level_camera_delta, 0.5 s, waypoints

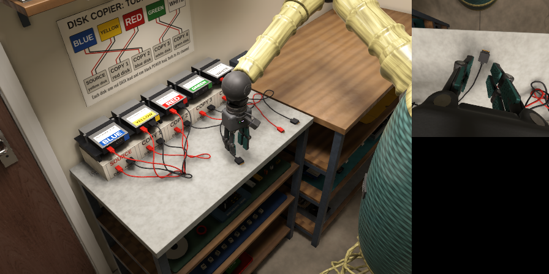R 45 799 878, -1 100 0, -86 -1 -51, 39. Camera 861, -5 65 76, 100 7 0

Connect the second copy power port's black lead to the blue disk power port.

R500510496500499500500
